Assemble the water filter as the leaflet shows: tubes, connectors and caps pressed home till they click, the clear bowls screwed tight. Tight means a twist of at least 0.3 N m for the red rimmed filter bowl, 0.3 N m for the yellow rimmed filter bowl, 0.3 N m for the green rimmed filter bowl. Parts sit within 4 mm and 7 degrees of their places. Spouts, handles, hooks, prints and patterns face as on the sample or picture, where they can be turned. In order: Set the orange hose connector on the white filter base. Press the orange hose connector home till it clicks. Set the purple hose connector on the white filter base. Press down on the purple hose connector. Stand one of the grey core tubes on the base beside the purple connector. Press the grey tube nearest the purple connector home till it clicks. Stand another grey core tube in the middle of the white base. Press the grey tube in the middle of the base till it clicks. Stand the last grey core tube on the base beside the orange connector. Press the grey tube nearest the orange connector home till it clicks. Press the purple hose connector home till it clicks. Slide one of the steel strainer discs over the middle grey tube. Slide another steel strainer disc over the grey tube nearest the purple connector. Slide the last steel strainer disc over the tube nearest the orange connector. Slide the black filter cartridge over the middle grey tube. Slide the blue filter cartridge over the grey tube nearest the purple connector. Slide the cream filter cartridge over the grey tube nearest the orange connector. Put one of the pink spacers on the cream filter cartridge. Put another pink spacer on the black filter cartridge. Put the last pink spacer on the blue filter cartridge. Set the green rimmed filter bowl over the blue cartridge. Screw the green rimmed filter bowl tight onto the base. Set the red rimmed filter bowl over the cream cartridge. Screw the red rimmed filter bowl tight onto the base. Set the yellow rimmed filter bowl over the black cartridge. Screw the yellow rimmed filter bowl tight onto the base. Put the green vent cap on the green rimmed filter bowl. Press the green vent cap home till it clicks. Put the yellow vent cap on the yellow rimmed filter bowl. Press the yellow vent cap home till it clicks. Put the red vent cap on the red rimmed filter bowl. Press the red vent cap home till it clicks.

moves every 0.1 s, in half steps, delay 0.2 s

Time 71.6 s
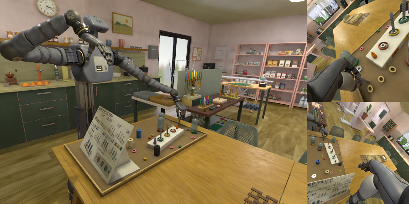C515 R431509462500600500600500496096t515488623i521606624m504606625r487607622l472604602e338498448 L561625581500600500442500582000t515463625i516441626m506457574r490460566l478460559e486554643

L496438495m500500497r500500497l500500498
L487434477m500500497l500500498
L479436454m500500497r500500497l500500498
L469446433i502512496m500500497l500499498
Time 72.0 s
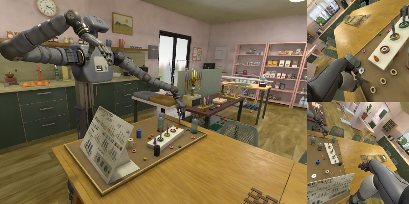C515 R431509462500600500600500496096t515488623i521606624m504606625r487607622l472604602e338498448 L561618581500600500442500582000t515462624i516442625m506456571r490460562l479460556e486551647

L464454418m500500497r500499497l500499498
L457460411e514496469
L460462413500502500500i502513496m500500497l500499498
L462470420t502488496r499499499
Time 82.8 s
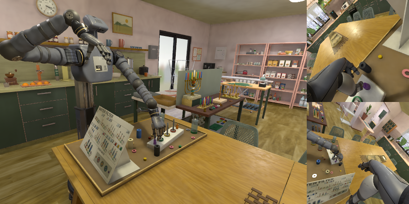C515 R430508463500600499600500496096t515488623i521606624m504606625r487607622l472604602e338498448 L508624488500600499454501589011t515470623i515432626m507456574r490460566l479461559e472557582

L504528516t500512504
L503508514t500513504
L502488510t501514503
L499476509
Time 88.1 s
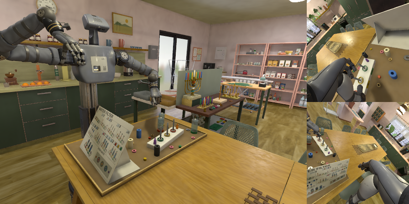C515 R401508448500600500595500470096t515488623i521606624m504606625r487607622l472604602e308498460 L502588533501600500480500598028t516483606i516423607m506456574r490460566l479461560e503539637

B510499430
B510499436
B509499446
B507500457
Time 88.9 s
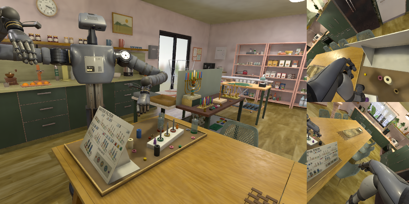C515 R358509443500600500579500438096t515488623i521606624m504606625r487607622l472604602e275498486 L482588487501600500515500599028t516483606i516423607m506456574r490460566l479461560e520539584

hold
hold
hold
R498500501
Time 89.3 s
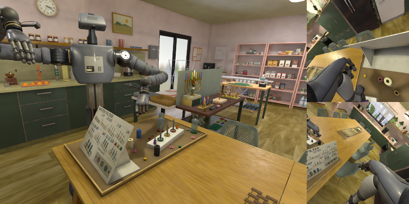C515 R357509443500600500578500437096t515488623i521606624m504606625r487607622l472604602e274498487 L481588487501600500516500599028t516483606i516423607m506456574r490460566l479461560e520539583

hold
hold
hold
hold
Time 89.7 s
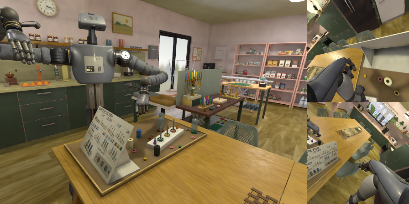C515 R357509443500600500578500437096t515488623i521606624m504606625r487607622l472604602e274498487 L481588487501600500515500599028t516483606i516423607m506456574r490460566l479461560e520539583

L493510505501498502500
L486522509501496504500
L476536517501496508500
L468550524502494512500
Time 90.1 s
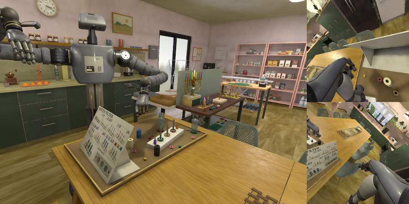C515 R357509443500600500578500437096t515488623i521606624m504606625r487607622l472604602e274498487 L480589487500600501515499599028t516483606i516423607m506456574r490460566l479461560e520539583

L460564530503492514500
L453574534504490516500
L452578537504488518500
L450580537504488518500
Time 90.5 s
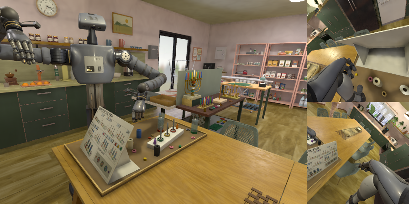C515 R357509443500600500578500437096t515488623i521606624m504606625r487607622l472604602e274498487 L473601492491600502510499600028t516483606i516423607m506456574r490460566l479461560e517543586

L450580537504488518500
L450580537504488518500
L450580537504488518500
L451578535504490518500
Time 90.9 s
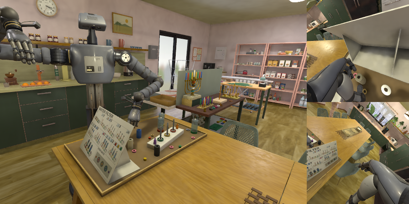C515 R357509443500600500578500437096t515488623i521606624m504606625r487607622l472604602e274498487 L461618500477597504501496600028t516483606i516423607m506456574r490460566l479461560e512551591

L455572534504490516500
L462564529502492512500
L470548524503494509500
L478534516503494508500
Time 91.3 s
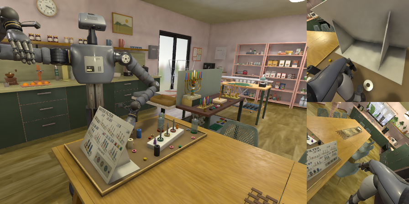C515 R357509443500600500578500437096t515488623i521606624m504606625r487607622l472604602e274498487 L451634508465594505494493600028t516483606i516423607m506456574r490460566l479461560e503560596

L486522509
L493512505501498502500
L496504501
hold
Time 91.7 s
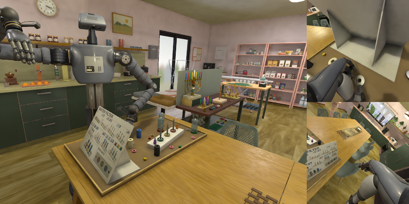C515 R357509443500600500578500437096t515488623i521606624m504606625r487607622l472604602e274498487 L447640511461592505491491599028t516483606i516423607m506456574r490460566l479461560e498564599

hold
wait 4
L500508500
L500516500498500501500
L500524500
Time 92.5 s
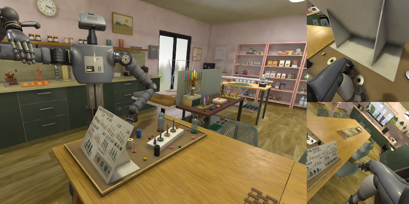C515 R357509443500600500578500437096t515488623i521606624m504606625r487607622l472604602e274498487 L446641511461592505491491599028t516483606i516423607m506456574r490460566l479461560e498564599

L500528500
L500524500
L500516500
L501508502
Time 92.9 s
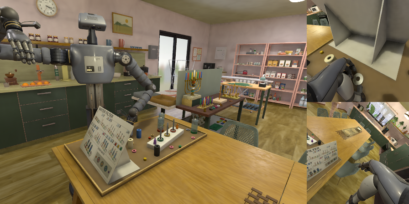C515 R357509443500600500578500437096t515488623i521606624m504606625r487607622l472604602e274498487 L446645511460592504491492599028t516483606i516423607m506456574r490460566l479461560e496566598

L501504502
Lt500496500i500504501
Lt500495500
Lt501495500i500505501
Li501505500
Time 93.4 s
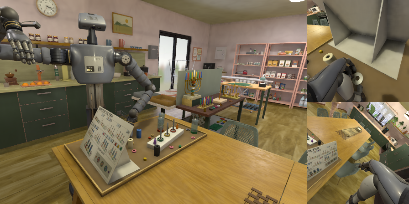C515 R357509443500600500578500437096t515488623i521606624m504606625r487607622l472604602e274498487 L446647511460592504491492599028t516482606i516424607m506456574r490460566l479461560e496567598

Li501505500
Lt500499500i500505500
Lt499504500i500505500
Lt500500499i500501499
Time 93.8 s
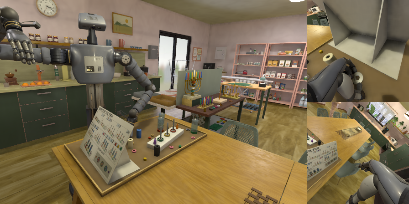C515 R357509443500600500578500437096t515488623i521606624m504606625r487607622l472604602e274498487 L446647511460592504491492599021t517478606i517428608m506456574r490460566l479461560e496567598

Lt500497499i500503499m501500497r500500497l500500498
Ll501500497
Li500504499m500500497r500500497
Lt500497499m500500497r500500497l501499497
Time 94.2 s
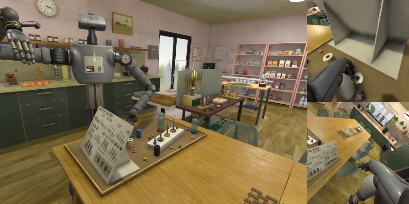C515 R357509443500600500578500437096t515488623i521606624m504606625r487607622l472604602e274498487 L446648511460592504491492599020t517478606i517431607m506456574r490460566l479461559e496567598

Lm500500497r500500497
Lt500497499m500500497r500500497l500500498
Lm500500497r500500497l500500498
L500500500
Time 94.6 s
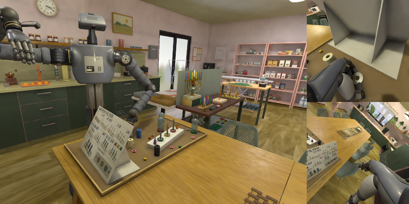C515 R357509443500600500578500437096t515488623i521606624m504606625r487607622l472604602e274498487 L446647511460592504491492599019t517477606i517430607m506456569r490460561l479460555e496567598

L500488500t499497499m500500497r500499498l500499498
L503472501
L507452502t499498499i501504499r499498499
L513438502501502502500t499499499i500503499m500500501r499499501l500500501
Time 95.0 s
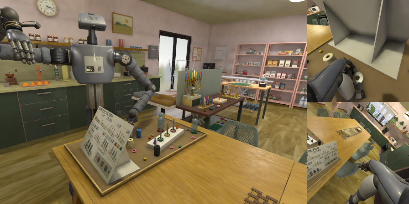C515 R357509443500600500578500437096t515488623i521606624m504606625r487607622l472604602e274498487 L446647511460592504491492599019t517477606i517430607m506456567r490460559l479460554e496566598

L531432504m500500502
L549432506500504500500r500500502
L569444509500508500500m500500502l501500501
L585456512500510500500
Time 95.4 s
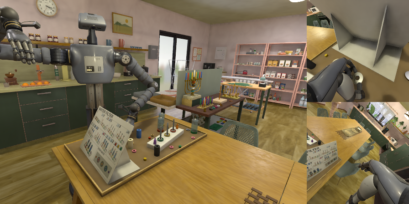C515 R357509443500600500578500437096t515488623i521606624m504606625r487607622l472604602e274498487 L450635512460592505492491599019t517477607i517430607m506456566r490458559l478460553e502560600

L597464514500510500500
L599468515501508502500
L597470514501508502500
L592472513500508500500
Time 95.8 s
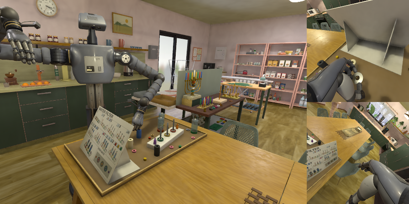C515 R357509443500600500578500437096t515488623i521606624m504606625r487607622l472604602e274498487 L464625514461592507497492600019t517477606i517430607m506456568r490458560l479460554e516541599

L592472513500508500500
L597470514500508500500
L600466512498510501500
L601466514499510503500
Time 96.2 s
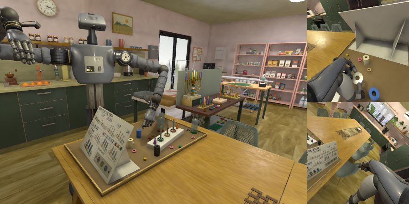C515 R357509443500600500578500437096t515488623i521606624m504606625r487607622l472604602e274498487 L487618517461592509504491600019t516477606i517430607m506456568r490458560l479460554e522525599

L601468514501510502500
L601468514500510500500
L595472514500510500500
L585478512500508500500
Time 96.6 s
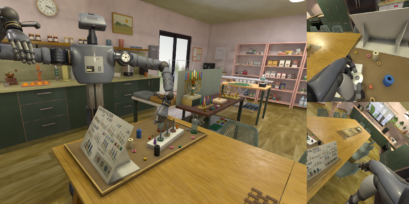C515 R357509443500600500578500437096t515488623i521606624m504606625r487607622l472604602e274498487 L506612520461592511509492599019t516477606i517430607m506456568r490458560l479460554e522519601

L563492509500506500500
L536510506
L514520503500502500500
L504516501
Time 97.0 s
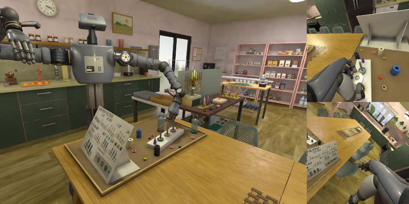C515 R357509443500600500578500437096t515488623i521606624m504606625r487607622l472604602e274498487 L527607523462592513516492598019t516477606i517430607m506456568r490458560l479460554e523520600

L502508499
hold
hold
hold
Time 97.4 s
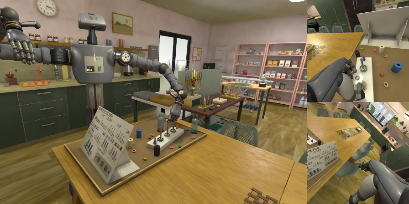C515 R357509443500600500578500437096t515488623i521606624m504606625r487607622l472604602e274498487 L529610524462592514517492598019t516477606i517430607m506456568r490458560l479460554e522523599

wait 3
L497508499501500497500
L497514499505500496500
L497518499
L500520500
L500526500
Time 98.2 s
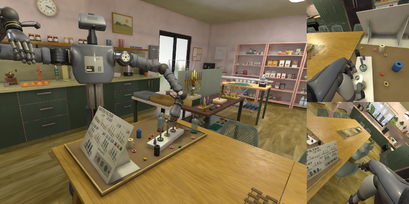C515 R357509443500600500578500437096t515488623i521606624m504606625r487607622l472604602e274498487 L529612524464592515517491598019t516477606i517430607m506456568r490458560l479460554e522524599

L501528502
L498538501
L500550500
L500560500
